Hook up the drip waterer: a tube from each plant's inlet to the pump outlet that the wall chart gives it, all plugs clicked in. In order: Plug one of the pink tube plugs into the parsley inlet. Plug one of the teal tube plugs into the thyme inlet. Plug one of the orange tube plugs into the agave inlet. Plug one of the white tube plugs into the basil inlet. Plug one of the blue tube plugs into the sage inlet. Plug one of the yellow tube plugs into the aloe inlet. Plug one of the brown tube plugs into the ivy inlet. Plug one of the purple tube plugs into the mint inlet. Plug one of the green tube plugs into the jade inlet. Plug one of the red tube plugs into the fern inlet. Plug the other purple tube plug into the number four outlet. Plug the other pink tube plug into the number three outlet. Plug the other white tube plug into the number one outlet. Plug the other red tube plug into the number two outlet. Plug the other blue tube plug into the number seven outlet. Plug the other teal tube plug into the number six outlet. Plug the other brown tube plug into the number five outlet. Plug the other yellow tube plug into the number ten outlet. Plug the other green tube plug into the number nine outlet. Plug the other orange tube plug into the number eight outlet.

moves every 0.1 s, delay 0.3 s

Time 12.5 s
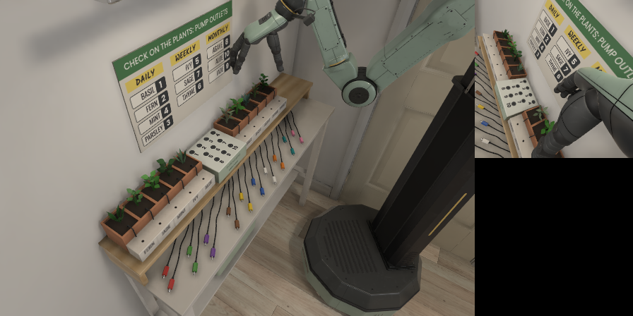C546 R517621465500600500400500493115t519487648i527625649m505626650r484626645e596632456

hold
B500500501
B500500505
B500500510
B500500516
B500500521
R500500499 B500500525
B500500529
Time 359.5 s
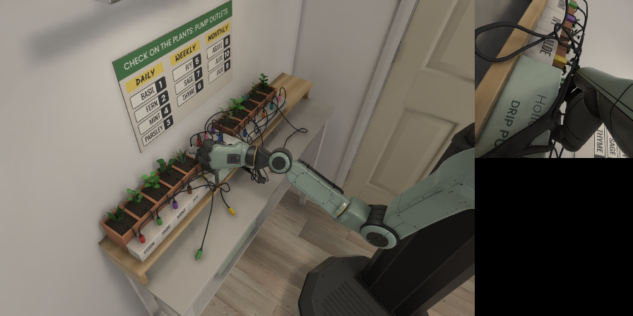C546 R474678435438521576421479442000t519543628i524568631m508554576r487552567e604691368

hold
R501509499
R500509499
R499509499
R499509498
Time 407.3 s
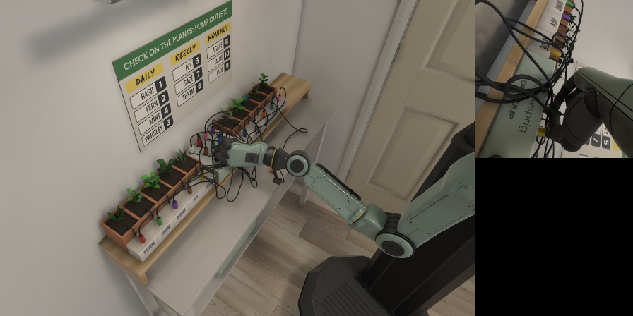C546 R489676438443517580418477447000t520542628i525567630m508554576r486551567e615693363

hold
hold
hold
R500505501
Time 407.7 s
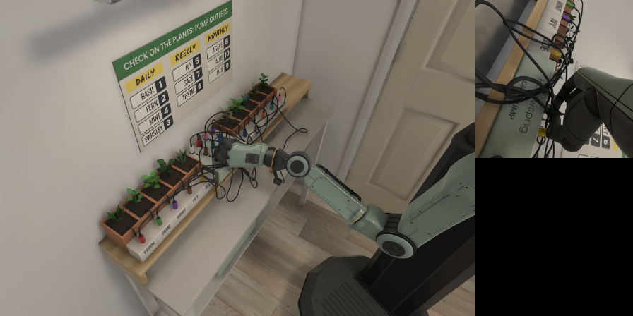C546 R489677437443517580418477447000t520542628i525567630m508554576r486551567e615693363

R500504501
R499501500
R500499500
R500498500
R500497500
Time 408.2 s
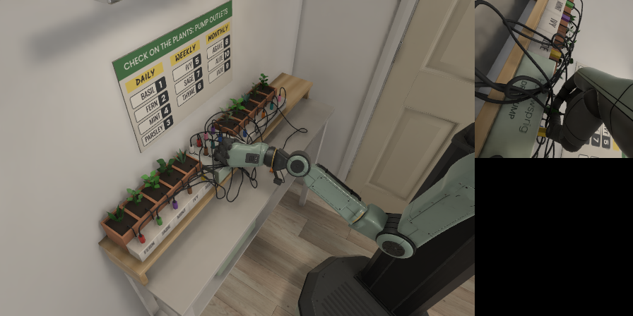C546 R489677437443518580418477447000t520542628i525567630m508554576r486551567e615694363

R500497500
hold
hold
R499499500
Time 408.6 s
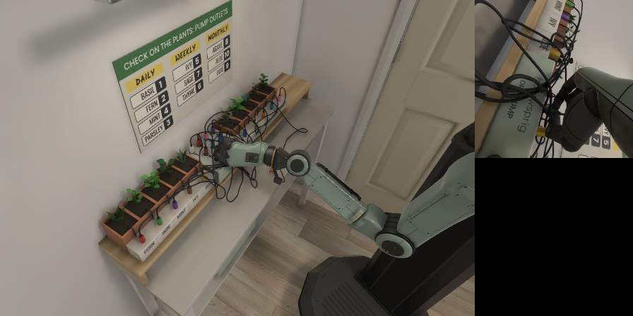C546 R489676438443518580418477447000t521542628i525567630m508554576r486551567e615694363

R499499501
R499499501
R499500500
hold
hold
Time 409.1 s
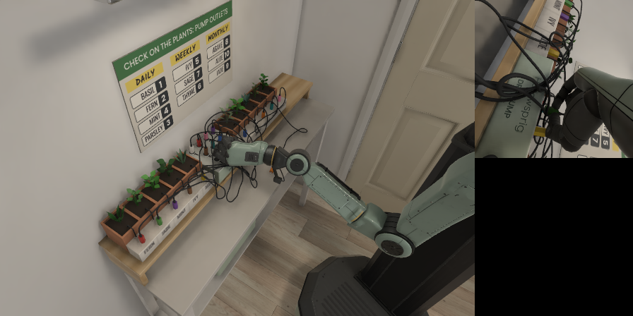C546 R489675438443518580418477447000t521542628i525567630m508554576r486551567e615693363

hold
R500502500
R500503501
R500504501
R500505500
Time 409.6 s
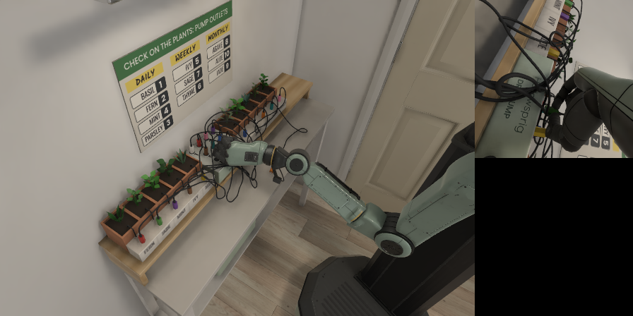C546 R489675438443518580418477447000t521542628i525567630m508554576r486551567e614693363

R500506499
R501506500
hold
hold
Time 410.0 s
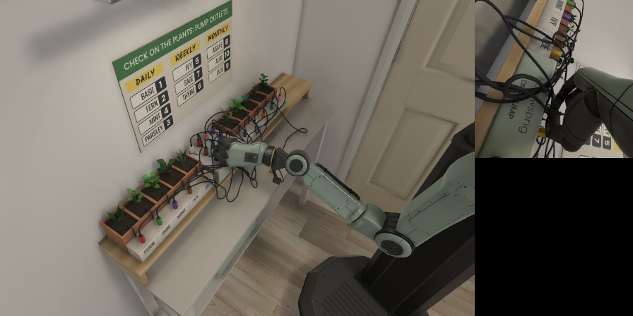C546 R489677438443518580418477447000t520542628i525567630m508554576r486551567e615693363

hold
R500505500
R500506500
R501507500
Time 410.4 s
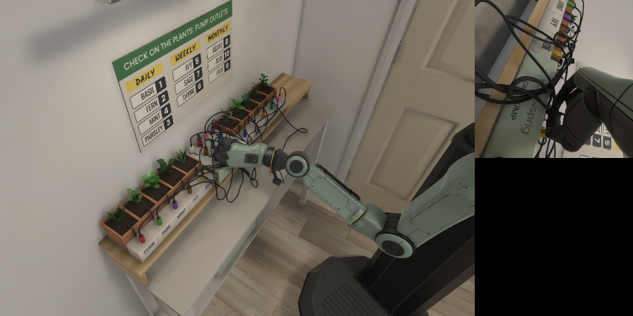C546 R489677438443518580418477447000t520542628i525567630m508554576r486551567e615693363

R501508500
R500508500
R500509500
hold
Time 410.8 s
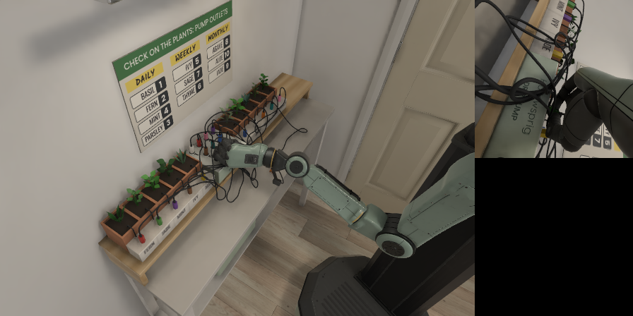C546 R489678438443517580418477447000t520542628i525567630m508554576r486551567e615693363

hold
hold
hold
R499509501
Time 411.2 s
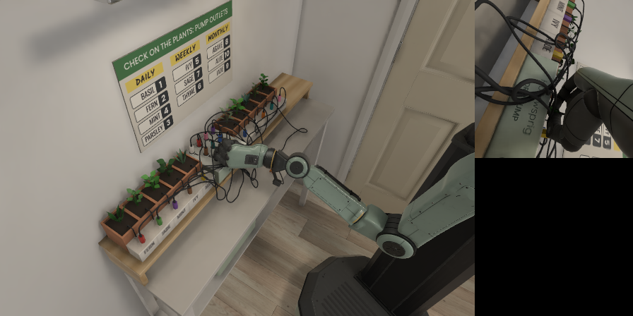C546 R489678437443517581418476447000t519542628i525567630m508554576r486551567e615694363

hold
R499509501
hold
R499508501
R499508501
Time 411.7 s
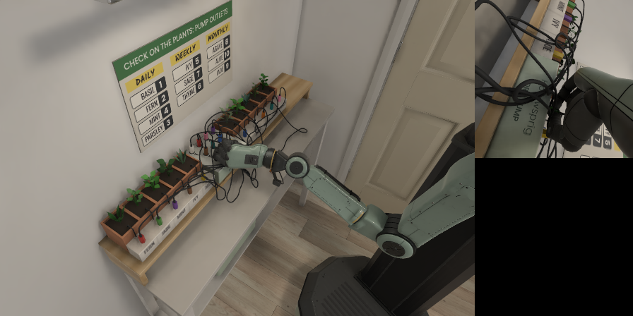C546 R489678437443517581418476447000t519543628i525567630m508554576r486551567e615693363

hold
hold
hold
hold
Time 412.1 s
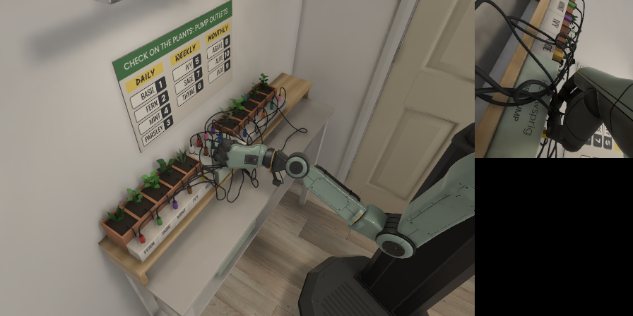C546 R489678438443517581418477447000t519543628i525567630m508554576r486551567e615693363

R499509500
hold
hold
R500509500
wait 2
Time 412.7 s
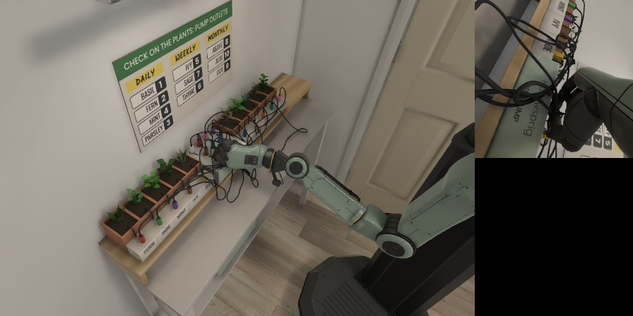C546 R489678437443517581418477447000t519543628i525567630m508554576r486551567e615693363

hold
hold
hold
hold
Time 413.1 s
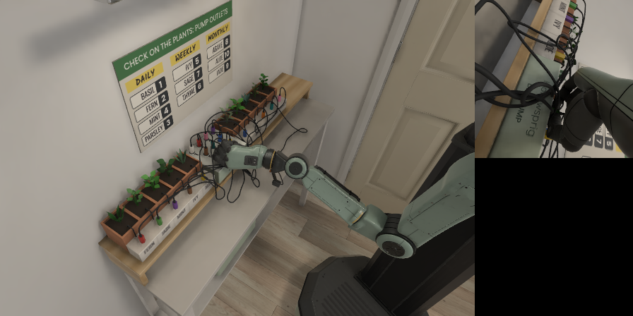C546 R489679437443517580418477447000t519543628i525567630m508554576r486551567e615694363

hold
hold
R500506500
hold
R499507500
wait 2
R500504500
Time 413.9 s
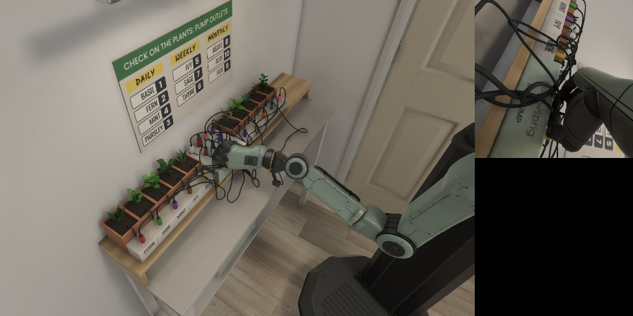C546 R489679437443517581418477447000t519543628i525567630m508554576r486551567e615694363

R500501500
R500498500
R500496500
hold
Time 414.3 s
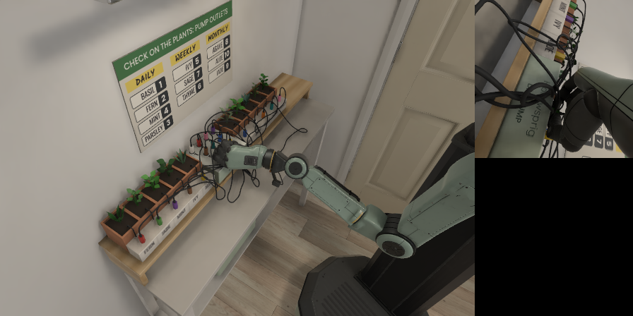C546 R488679437443518580418477447000t519543628i525567630m508554576r486551567e615693363

hold
hold
R500501499
R500505499
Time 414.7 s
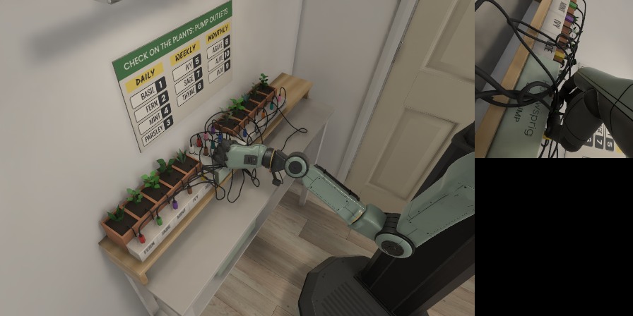C546 R488679438443518580418478447000t520542628i525567630m508554576r486551567e615694363

R501507499
R500507500t505518491
R500505500t505513494i502488493m500499503r501499503
R500502500t504504498i500499498m500499507r501499506
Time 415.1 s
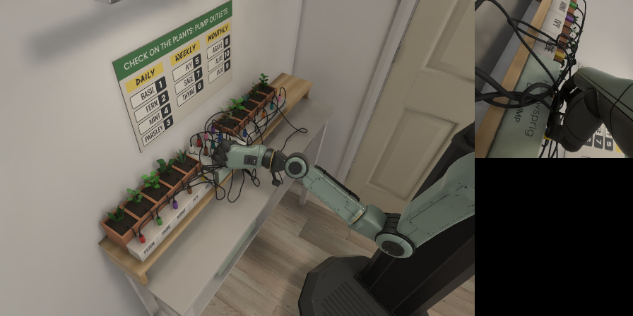C546 R488679438443517581418477447000t520542628i525567630m508554576r486551567e615693363

R500502500t503497500i499506500m500498510r501496509
R500502500t503496501i498507501m500499509r500497508
R500501499i498506501m500500507r500499507
R501500498t502497501
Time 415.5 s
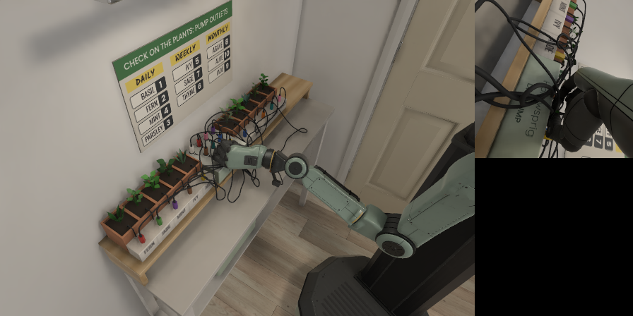C546 R488679438443517580418477447000t520542628i526568630m508553579r487550570e615693363

R504498494i500501500
R507497489t501498500
R510496486t501495500i499503500
R510495487t501495500i499503500
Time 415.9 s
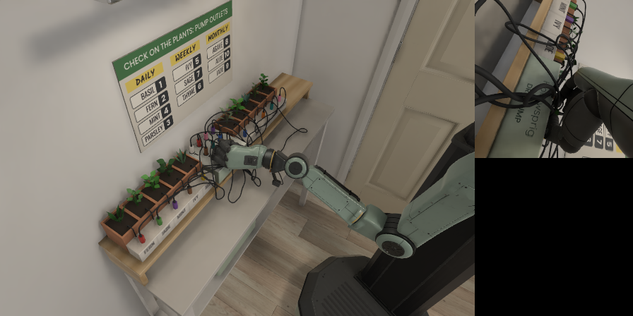C546 R489679437443518580418477447006t522538629i524575631m508552589r487548579e615694363

R506496492t501495500
Rt499500500
hold
Rt499502500
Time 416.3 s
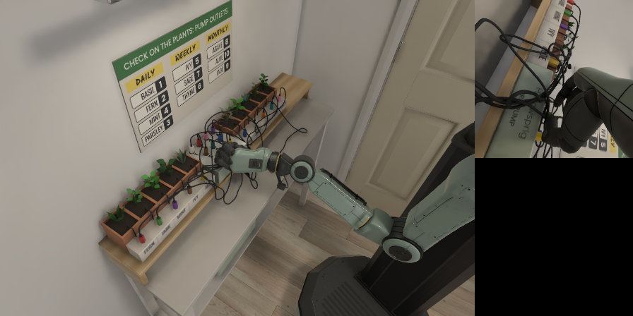C546 R492677432443518580418477447012t523533629i523577631m508552589r487548580e619694360

hold
hold
hold
hold
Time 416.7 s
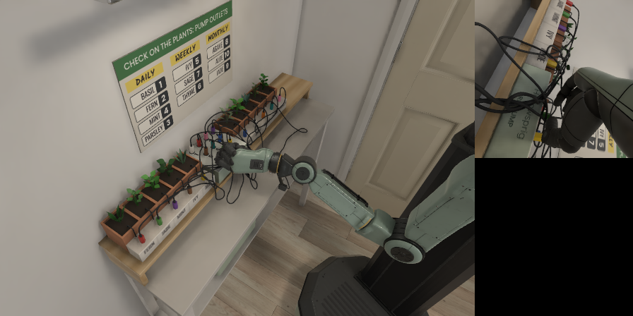C546 R493677431443518580418477447013t522533629i523578631m508552589r487548580e620694359

hold
hold
hold
hold
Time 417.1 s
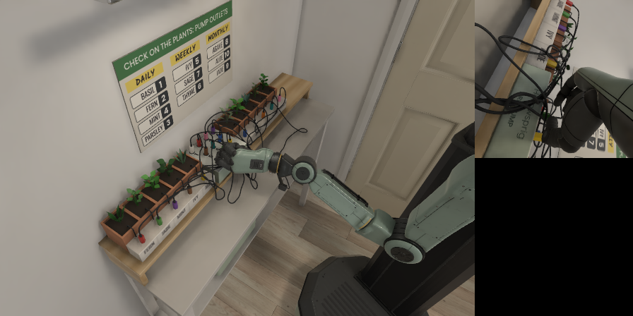C546 R493677431443518580418477447012t522534629i523578631m508552589r487548580e620694359

R503496498497501499500
R508491496494502499500
R514484494490504498500
R519478495486505497500
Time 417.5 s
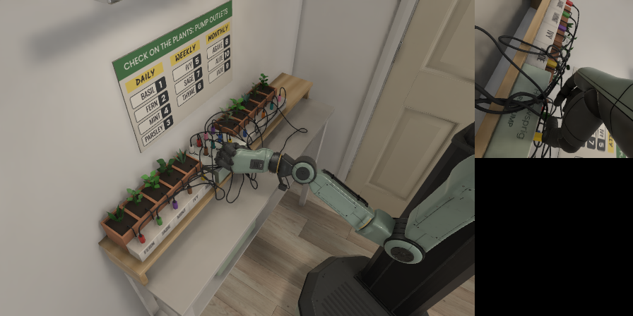C546 R493677431443518580418477447012t522534629i523578631m508552589r487548580e620694359

R524473498482507497500
R527470502480508497500
R529470507479508496500
R532474511479508495500
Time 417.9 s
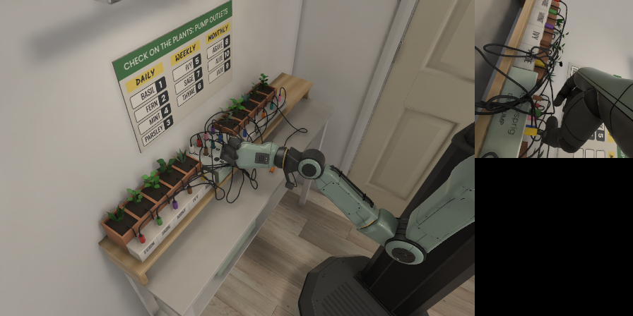C546 R499671429448531580415473455012t522534629i523578631m508552589r487548580e620694359

R534481515479508496500
R534489517479508496500
R533501519479508495500
R532512520479508495500
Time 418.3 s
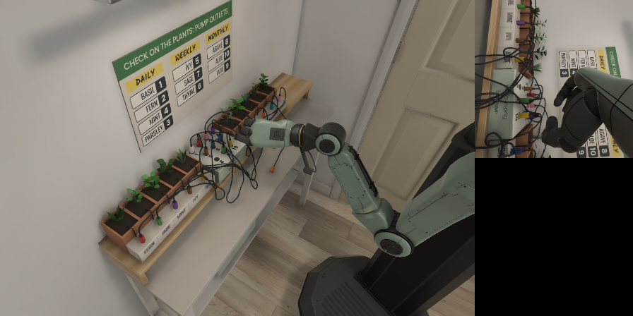C546 R512660431459557571409467475012t522534629i523578631m508552589r487548580e613693365

R528523519479508496500
R524531517479508496500
R519537515480508495500
R514542514480508495500
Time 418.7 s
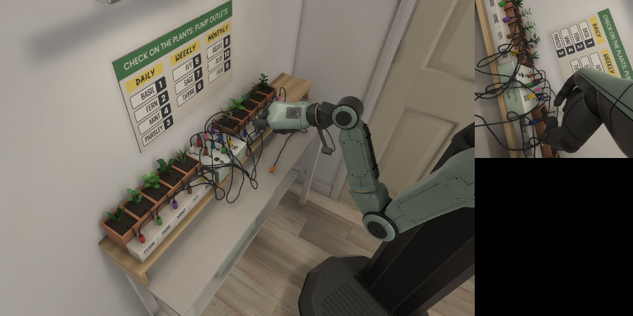C546 R527660439471579553406467497012t522534629i523578631m508552589r487548580e609691375

R510546513480508496500
R507548511479507496500
R503550510480507496500
R500552510481508497500
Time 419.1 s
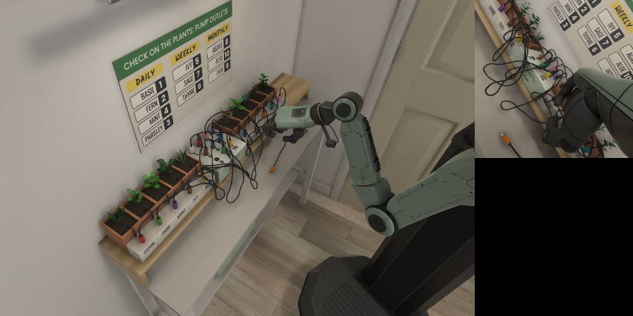C546 R537677444481594529405476518012t522534629i523578631m508552589r487548580e612690378

R497552508483507497500
R495548507485506497500
R495538505489505498500
R496525503494503499500
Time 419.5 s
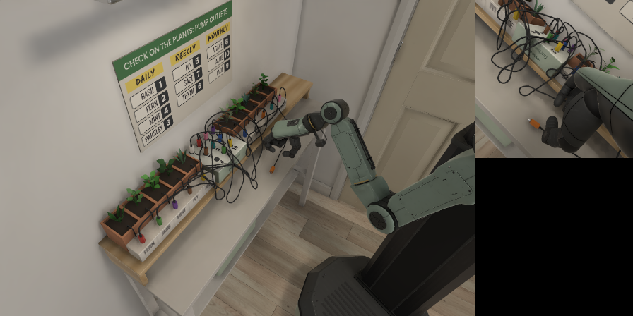C546 R539700448488599499407489534012t522534629i523578631m508552589r487548580e614690380

R498512501497501500500
hold
R500500500
hold
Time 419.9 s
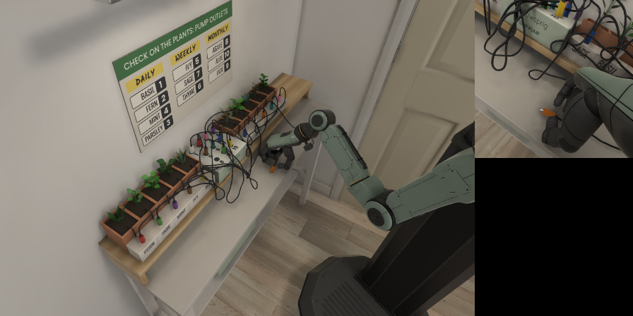C546 R537717449491598482409500542012t522534629i523578631m508552589r487548580e613689382

hold
R499501501
R499502501
R499504501500499500500
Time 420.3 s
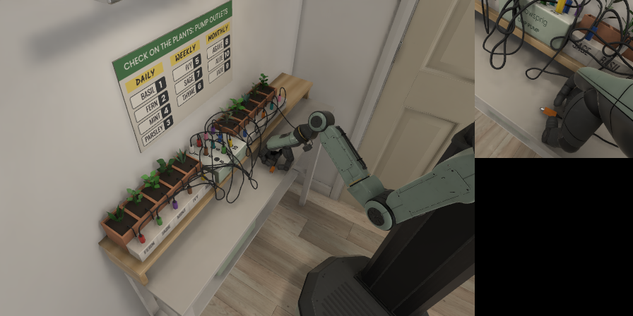C546 R537718449491598481409500542012t522534629i523578631m508552589r487548580e613689382

R499507502i500499500
R499508502500499500500t500503500i501496500
R499507501t500505500i501495500
R500505500i501495500
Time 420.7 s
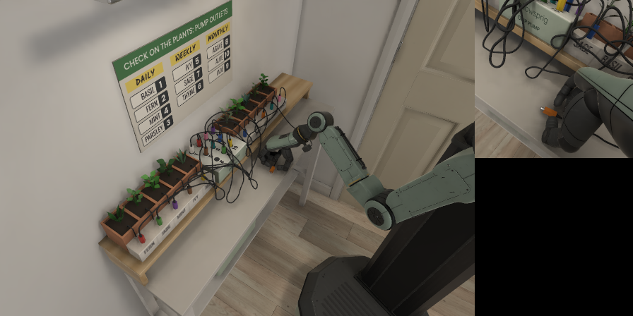C546 R536720450491598481409500541012t522534629i523578631m508552589r487548580e613689382

R500503499i500495500
Rt500502500i500495500
R500501500i501495500
Rt500499500i500499500
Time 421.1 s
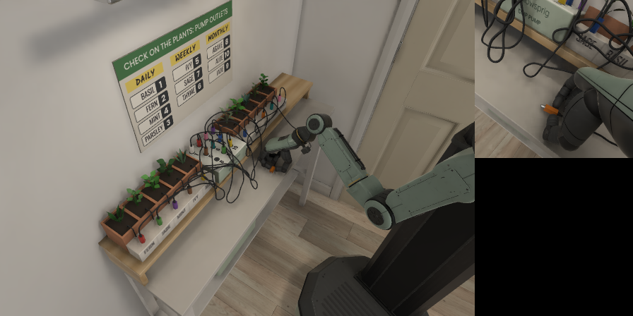C546 R536722450491598481408500540005t522538629i524573631m508552589r487548580e613689382

Rt500505497i501493496m500500498r500500498
Rt501512494i502488492m500499496r500500496
Rt502516492i504484490
R500499500t502513494i503488493m500500496r500500496
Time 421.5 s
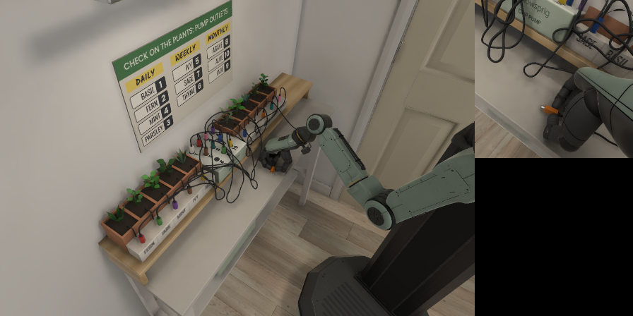C546 R536722450491598481409500540003t522539629i524569631m508552589r487548580e613689382

R500499500t502514494i503487494m500500496r500500497
R500496500t502514494i503486493m500500496r500500497
R500493500t501515493m500500496r500500497
R500493500t503514493i497488494m500500496r500501497
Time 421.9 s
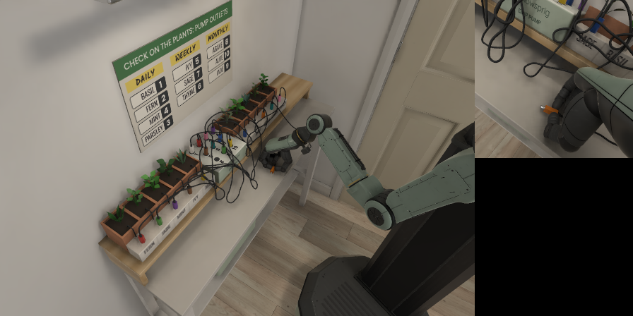C546 R536722450491598481409500540000t523541627i526567629m508552584r487548575e613689382

R500494500t502509496i502491495m500500496r500501497
Rt502507497i502493496r500501497
Rt501509497i501490495m500501498r500501497
hold
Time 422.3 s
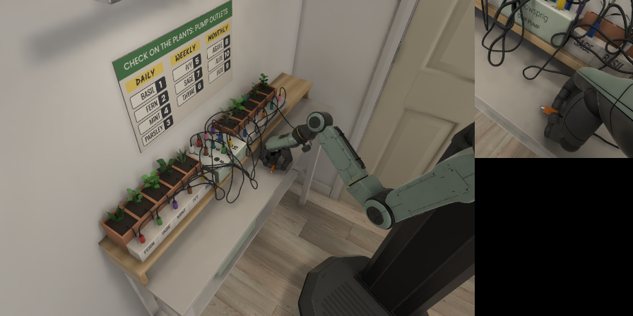C546 R536720450491598481409500540000t522541628i525566631m508552579r487549571e612689383

Rm500502499r499502499
R500499500
R500495499502499500500
R501488498504499500500
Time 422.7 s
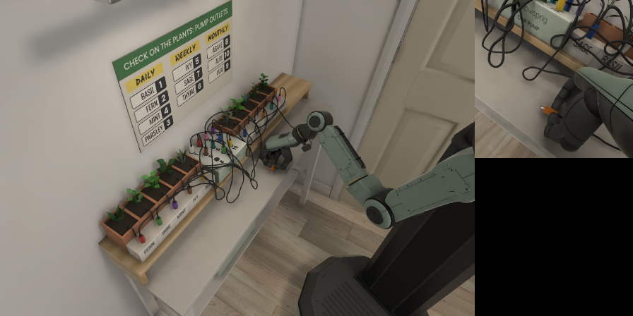C546 R536719450491598481409500540000t522541629i525566631m508553577r487550568e612689383

R501476496507497500500
R501462494510495501500
R501452493514494502500t501512495i502488493
R500448492517493502500t502514494i503486492
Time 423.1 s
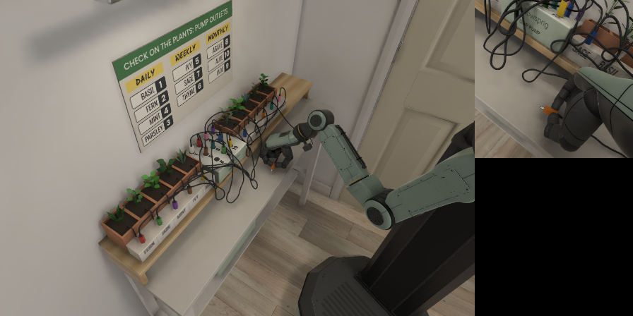C546 R536715450492598485408498539000t522541629i525566631m508554576r486552568e612689382

R497447490518492502500t502515493i504485491
R493448489519491502500t502517491i504483489
R490450487520491502500t502519490i504481488
R487452486520491502500i504481487
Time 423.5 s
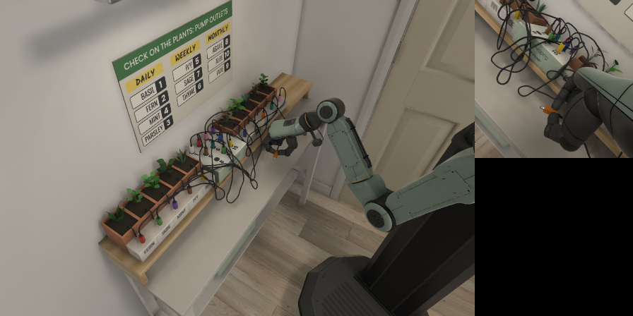C546 R536694448489599507405487528000t522542629i524566632m508554576r486552568e612690381

R482456485520491502500
R477460484520491502500
R472466483521490502500t502517491i503482488m500500499
R468472481522490503500t501513493i502486491r500501499
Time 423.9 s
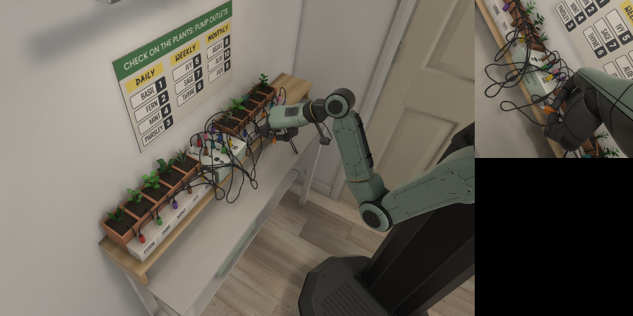C546 R531672443483592535403478509000t523542629i525566632m508554576r486552568e608689381

R464479480522490503500t501513494
R461487480522490503500t501515492i501485490
R460497480521491503500t502517491i499483489r500499500
R460507481521491503500t503519489i500482488
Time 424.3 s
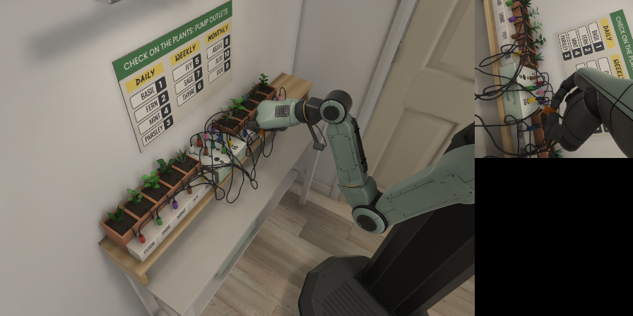C546 R517657436473575560404475487000t523542629i528566632m508554575r486552567e601688378

R463515484522490503500i503481487
R467522486521490503500
R473529488520490503500
R479534491519491503500
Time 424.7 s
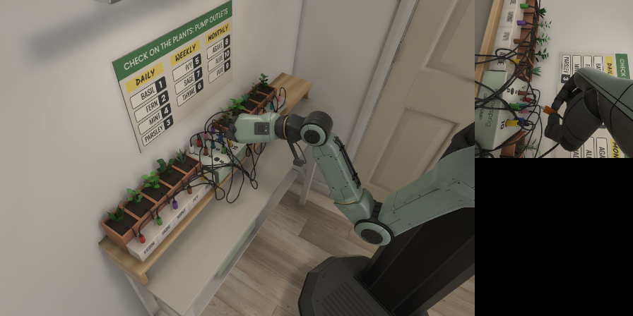C546 R499655428461552576408480467000t522542629i524566632m508554575r486552567e601689370

R487531495516493503500
R494523498511495502500
R499514500506497502500
R500506500t503517491i504483489
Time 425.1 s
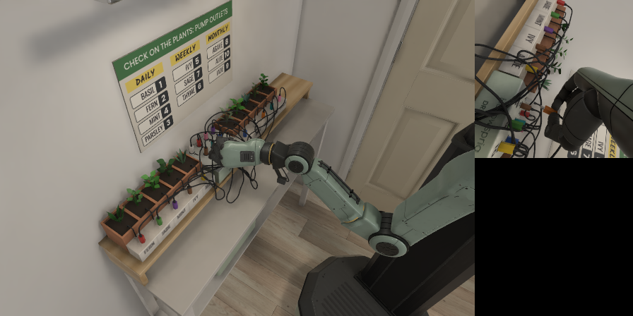C546 R487667424449526582414489450000t522542629i524566632m508554575r486552567e609692363

R500502500500499500500t503513493i503486491r500501500
Rt502509496i502490494r500501499
hold
Rr501500500
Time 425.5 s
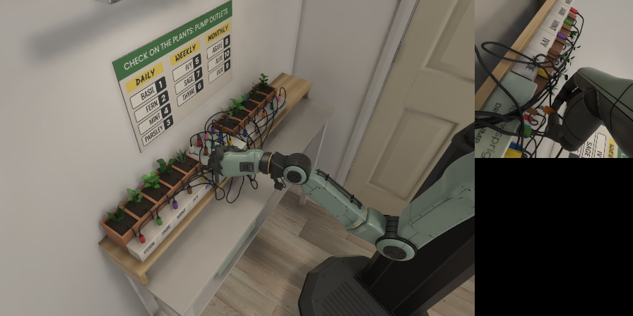C546 R486671424446518582416492446000t522542629i524566632m508554575r486552567e614693361

Rr500499501
hold
hold
R499502502500500499500
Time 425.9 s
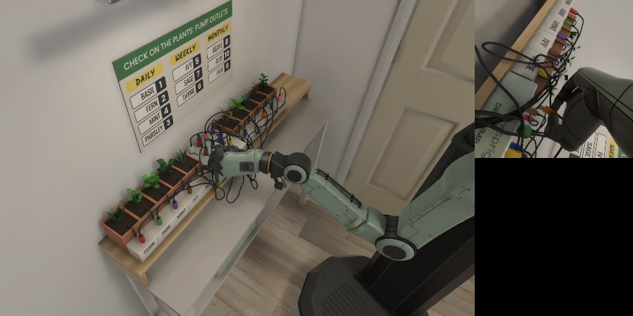C546 R486671424445519582416492446000t522541629i524566632m508554575r486552567e613693361

R498504504501500498500
R496506507502500498500
R494508509502500497500
R495508508
R497506506501500499500
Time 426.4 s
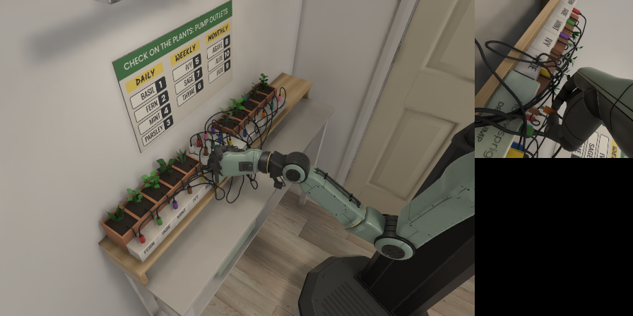C546 R486672425446519582416494446000t522541629i524566632m508554575r486552567e613693361

R498507503
R499507501
R500507500t501511495i502489493
R500507500t502513494i503487492m500500501
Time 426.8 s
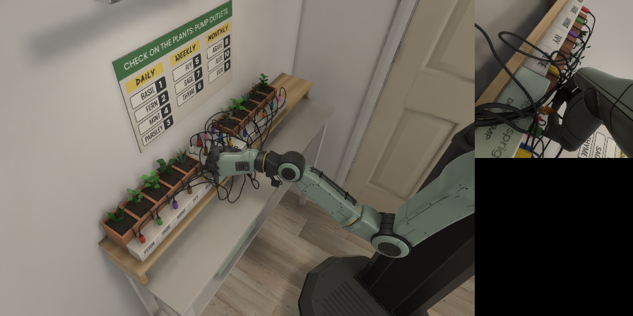C546 R484676428446519582416497446000t522541629i524566632m508554575r486552567e611693363

Rt502515493i503485491
Rt502516491i503483489
Rt502518490i501481487
Rt504520489i503479486
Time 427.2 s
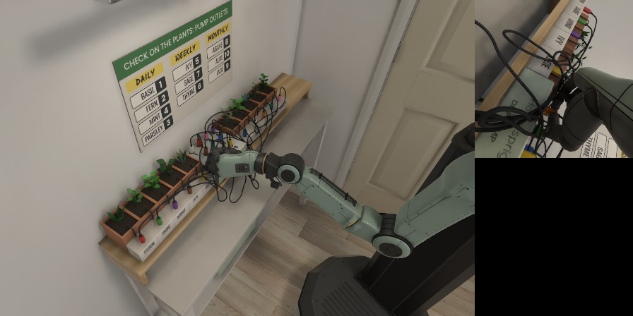C546 R483677428446518582416496446000t522542629i527567632m508554576r486552567e611693362

hold
hold
hold
hold
